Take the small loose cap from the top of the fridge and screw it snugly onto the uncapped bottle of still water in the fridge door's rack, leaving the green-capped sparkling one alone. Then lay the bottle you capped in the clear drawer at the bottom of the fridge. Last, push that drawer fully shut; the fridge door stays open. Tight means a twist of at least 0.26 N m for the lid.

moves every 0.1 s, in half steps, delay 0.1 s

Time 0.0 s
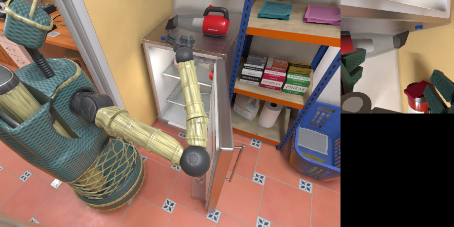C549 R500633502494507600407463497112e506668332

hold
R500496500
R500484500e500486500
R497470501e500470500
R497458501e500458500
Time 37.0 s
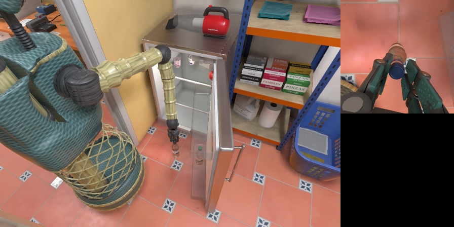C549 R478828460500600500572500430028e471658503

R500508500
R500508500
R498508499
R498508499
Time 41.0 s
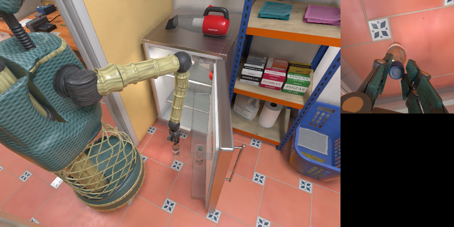C549 R479830460496600503453495588028e500655474

R499528502498572506500
R497528501499572504500
R497528501499572504500
R500528500499572504500
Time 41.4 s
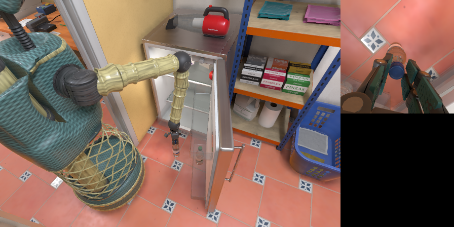C549 R479830460497600503504497600028e499655475

R500528500499572504500
R499528502499572504500
R499528502499566504500
R500528500500542504500
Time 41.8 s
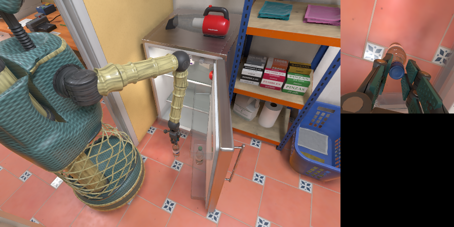C549 R480831460498600503553499585028e498656478

hold
R498528499501504503500
hold
hold
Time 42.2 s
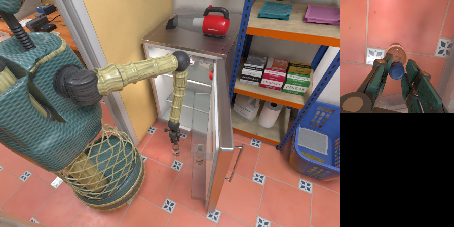C549 R480831460498600503559499581028e497656478

hold
R498532499499502502500
R498534499496502500500
R500534500496500499500
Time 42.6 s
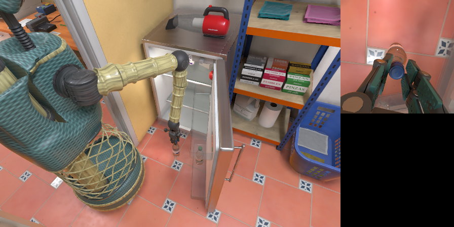C549 R479831460499600502559499581028e496656480

R499536497
R499536497499500502500
R499536497501502503500
R499536497501512503500
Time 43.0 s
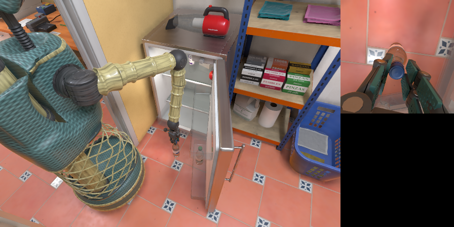C549 R479831460499600502559499580028e495656481

R498536499500522504500
R498536499500528504500
R498536499500530504500
R498536499501526503500
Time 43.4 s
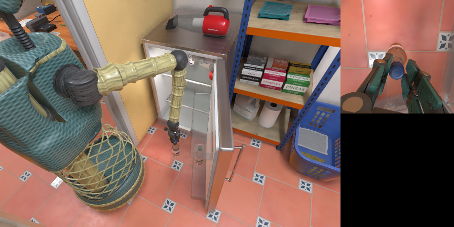C549 R479831460499600502573499568028e495656480

R498536499501520503500
R496536499501516503500
R496536499501512503500
R499536497500508504500
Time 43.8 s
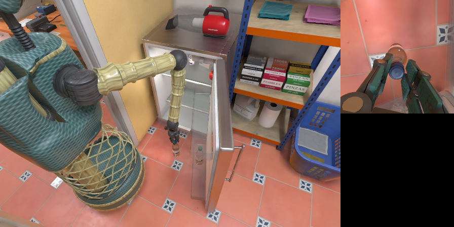C549 R478831461500600502580499560028e494656482

hold
hold
hold
R497536497
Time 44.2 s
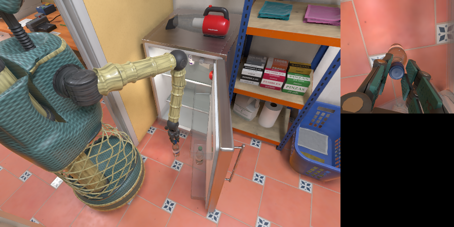C549 R479831461499600502581499559028e495656481

R496536499
hold
hold
R497538497501504503500
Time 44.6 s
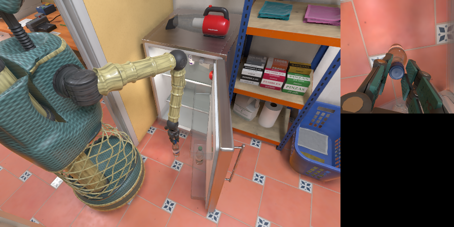C549 R478831461499600502581499559028e495656481

R496538499500512504500
R496536499500516504500
R497536497500516504500
hold
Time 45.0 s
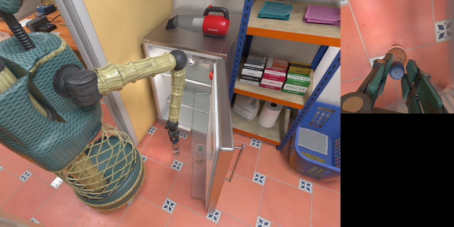C549 R478831461499600503586499551028e495656481

hold
hold
R496528499
R497518497
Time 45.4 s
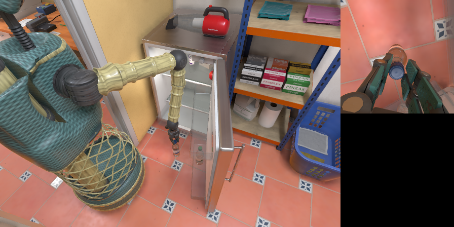C549 R478831461499600502586499551028e495656482

R497512497501504503500
R497510497
R496508499
R496506499
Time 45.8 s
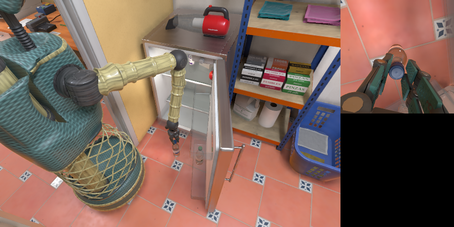C549 R478831461500600503587499550028e494656482

hold
hold
R500500500500500500531
hold
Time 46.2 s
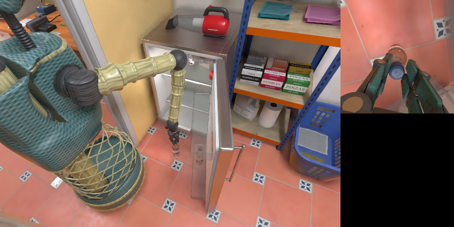C549 R478831461500600503587498550034e493656483

hold
hold
R500500500499498502500
R498496499499496504500
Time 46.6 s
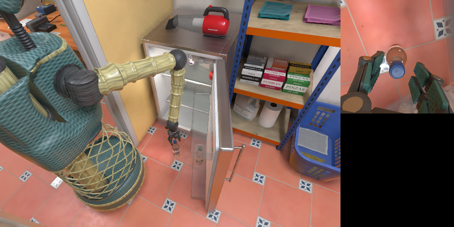C549 R478831461500600503586499550059e494656483

R498486499499490504509e500486504
R499472497499482502500e486476525
R500458500500474500518e470466544
R502446501498468499500e456456558
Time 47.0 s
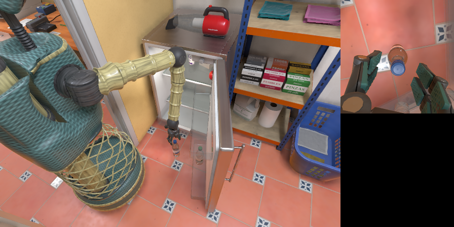C549 R478825461498600502579500561078e491650487

R500446500498468499508e451456560
R500452500498472499500e451464554
R503464499498478499500e461474540
R502478501498486499500
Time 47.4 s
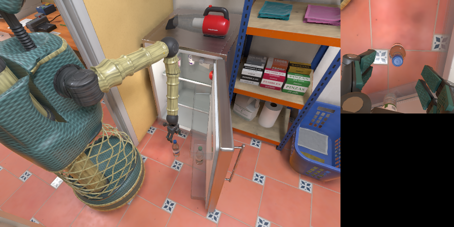C549 R478814461498600501565501576086e481642498

R500490500498492499500
hold
R500500500500500500503
hold
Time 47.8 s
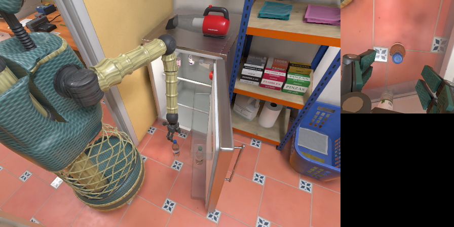C549 R478813461498600500562501578086e480641500

hold
hold
hold
R498500499500498500500
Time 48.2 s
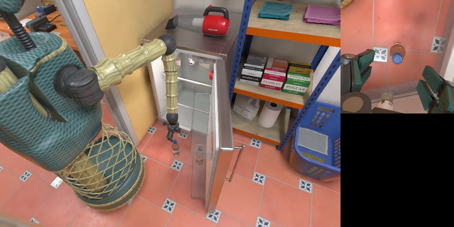C549 R478813461498600500562501578089e480641500

R493502497497494501500
R483504493496488505500
R471508491493478508500e504508495
R463510485491466512500
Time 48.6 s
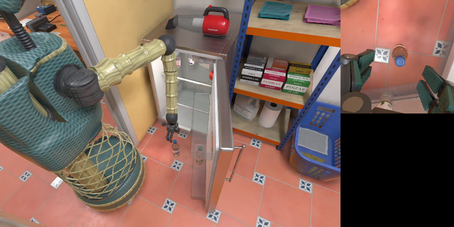C549 R475814459495600497554506584089e480642500

R454510480488456515500
R446510474486448518500e495514502
R443510471486440520500e501516496
R444510467485432522500e502520494
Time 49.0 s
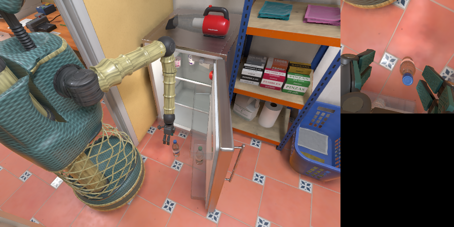C549 R462816453485597481510521597089e479645500

R447510466486424525500
R451508466485416526500
R459508467487412527500
R469508471489408528500
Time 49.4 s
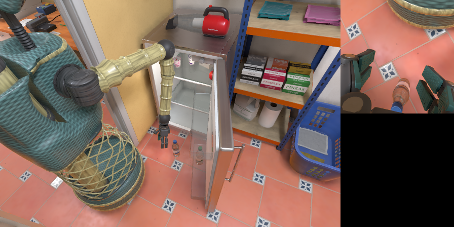C549 R453818447485592463453526584089e478650500

R479508477490406526500
R488510487491404524500e491526501
R496512499491404524500e501528492
R505514510491404522500e498526495
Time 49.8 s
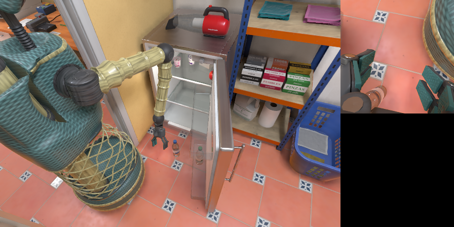C549 R450821444500587450405515528089e476656500

R506514522493406519500e492526499
R509514531496410516500e492524499
R512516541497416514500e492522499
R509514549496420509500e492522499
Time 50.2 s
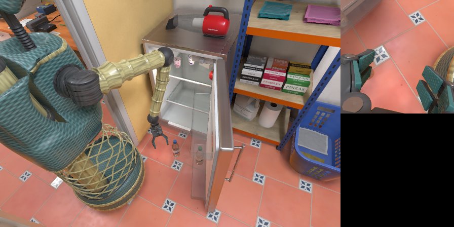C549 R453824450522586454408502460089e475661499

R505512553498426506500e492522499
R505510553499436502500e492520499
R503508553500444500500e494516498
R501506548500452500500e497514497
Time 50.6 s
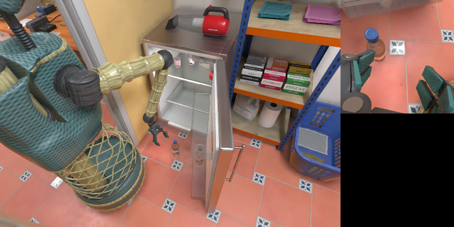C549 R454826463541586471443499418089e473665499

R499504540501462498500e496512499
R500502532501470498500e496510499
R499500523501480498500e498506499
R499500513501490498500e501504498
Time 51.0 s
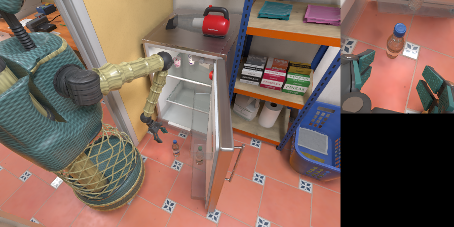C549 R454827470547586479460500408089e473667499

Re501504498
hold
hold
R501506496499500497500
R506512496498500495500
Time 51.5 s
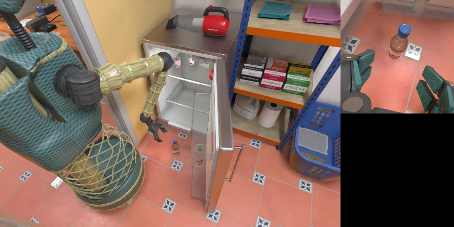C549 R454827470549585480462500408089e472668499

R510524495494500487500
R517534494493500480500
R523544492489500472500
R527552491487500467500
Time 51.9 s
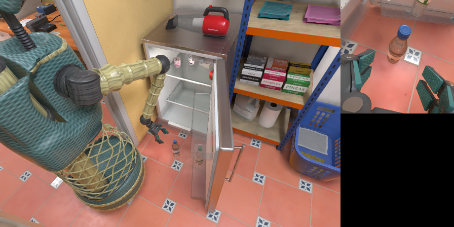C549 R457833469557578476462500408089e464679500

R525558491487500467500
R526558489485500466500
R528558489486500464500
R528558489488500465500
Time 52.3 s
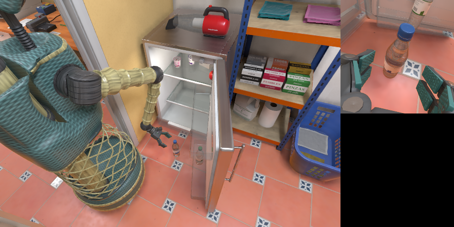C549 R463846466575558468461499408089e450699496

R531560486487498467500
R534558485486498469500
R538550485491498475500
R538540485494498483500
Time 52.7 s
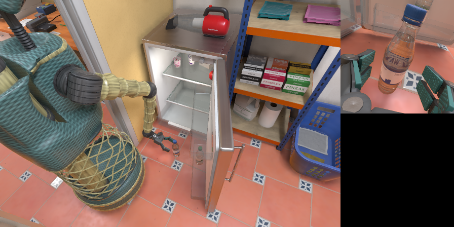C549 R471858463586535463461499408089e438721482

R533530487496498488500
R529522488498500493500
R520514493500500496500
R512508496
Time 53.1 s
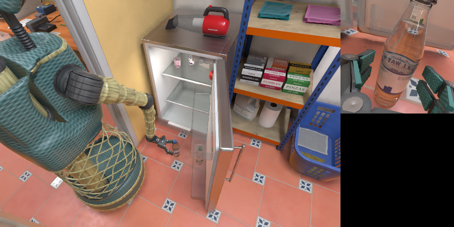C549 R478864461589527462461500408089e435729473

R503504497
hold
hold
R500500500500500500462
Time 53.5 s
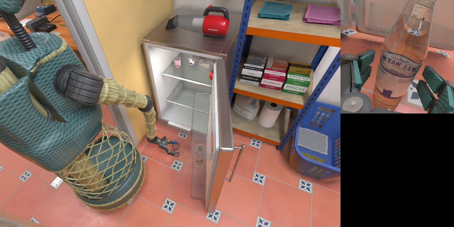C549 R478865460589527463461500408089e434730473

hold
hold
hold
hold
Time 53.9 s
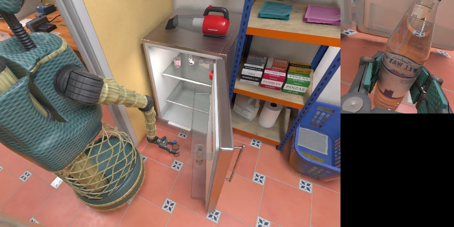C549 R478865460589527463461500408057e434730473

hold
R497494501500500500493
R496486505501500503504
R497470512502500505500
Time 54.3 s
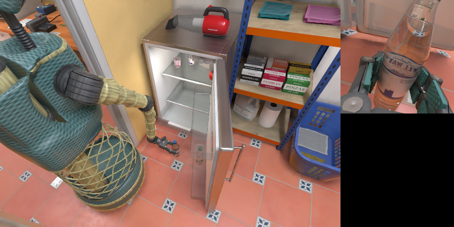C549 R478864460589527463461500408057e435728475

R497456514505500510500
R495440519507500516500
R493428523509500521500
R496422526511500526500e562384572
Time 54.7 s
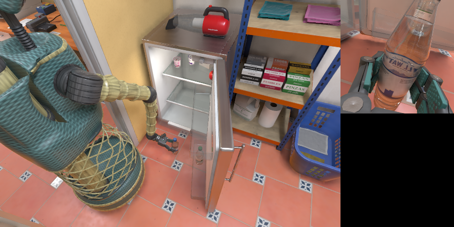C549 R476852464585540466462501407057e447710489

R499422525514498529500
R502426522516498530500
R503434519518496531500
R505438519518496531500
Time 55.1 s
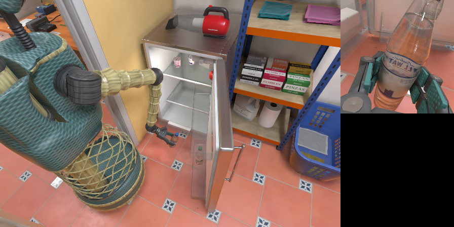C549 R476838469576560473464503407057e461684499

R506440517518496531500
R506444522517496533500
R508446524517496533500
R510450530515496532500
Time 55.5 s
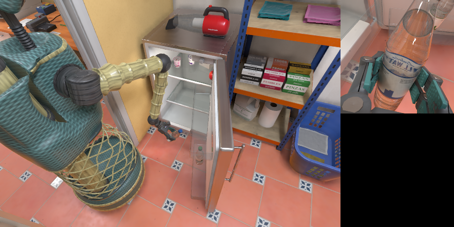C549 R477826473559579485466508406057e476663498

R512454535515498532500
R515462544515500534500
R518468552514500536500
R523474561514500536500
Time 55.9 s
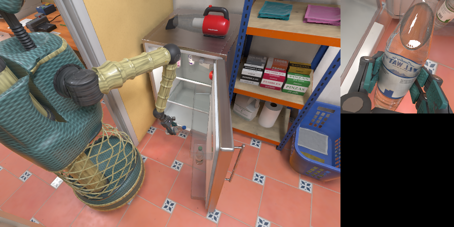C549 R480817483535594496464510407057e490647489

R527480569514500536500
R530490578512502535500
R533496586510504534500
R535502591510506536500
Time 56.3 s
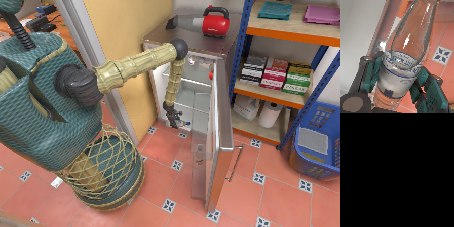C549 R485815497513599503461508408057e495639485

R537504596510506536500
R537512596508504533500
R535522591507504531500
R525546568506504524500
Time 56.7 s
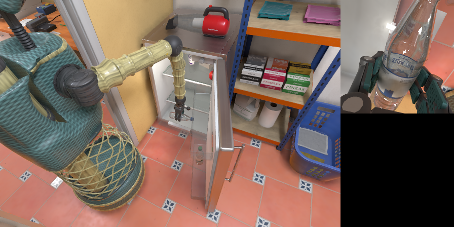C549 R492817517486599509456502410057e483644496

R516566543506502513500
R507580520504502506500
R503580508
R500580500
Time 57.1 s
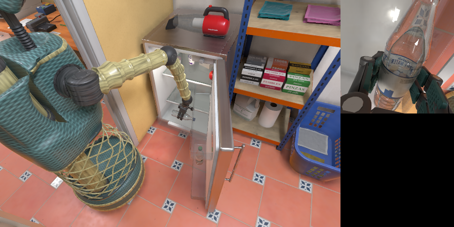C549 R495832525475596512454499411057e478665495

R501578498
R501568498
R503554499
R502536501
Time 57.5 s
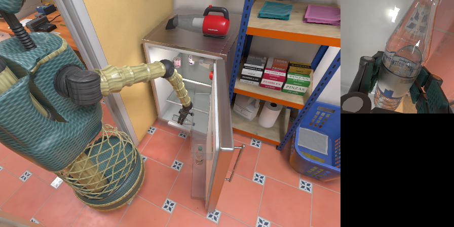C549 R495848525476596512454499411057e473682491

R500522500
hold
hold
hold
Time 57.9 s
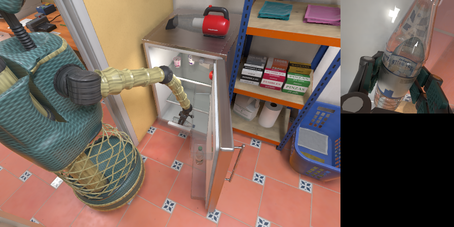C549 R495853525476596512454500411057e472686490

R501498498
hold
hold
R500498500
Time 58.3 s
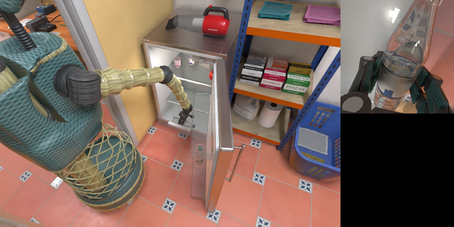C549 R495853525476596512454500411057e472686490

R500504500
R500506500
R500508500
R500506500
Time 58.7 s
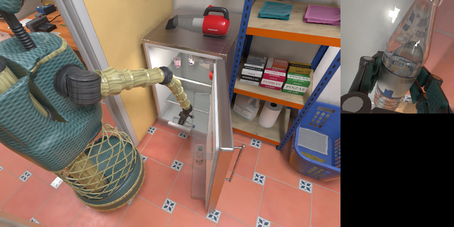C549 R495854525476596512454500411057e471688489

R500506500
R502506501
R500508500
R500508500
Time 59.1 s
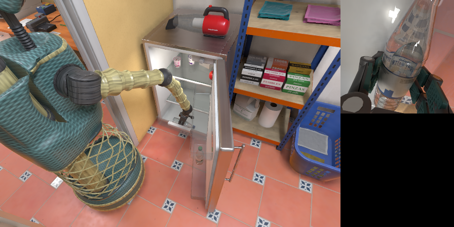C549 R495856525476596512454500411057e470691488

R500506500
R500496500
hold
hold
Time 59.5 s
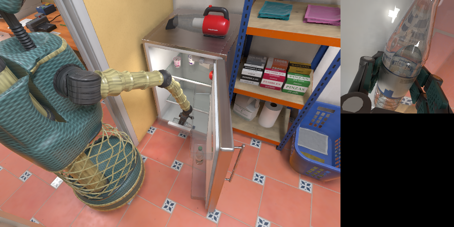C549 R495857525476596512454500411057e470691488

hold
hold
hold
R500500500500500500519
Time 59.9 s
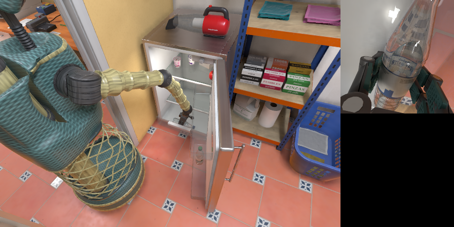C549 R495857525476596512454500411057e469691488

hold
hold
hold
R501498498
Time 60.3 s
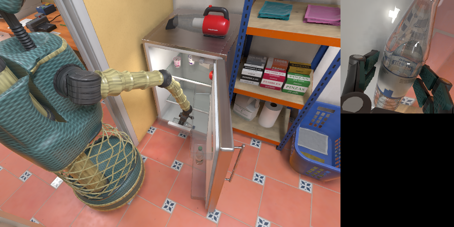C549 R495857525476596512454500411076e469692488

R501490498499500497500
R500476500498498495500
R500456500495498490500
R503438499492500486494
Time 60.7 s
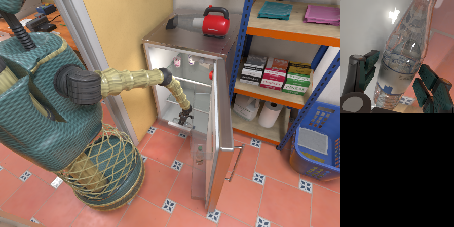C549 R495854525479597511455500411076e471684492

R501422496495500479500
R498416493499498470489
R497416490500496466500
R497422486499496463488
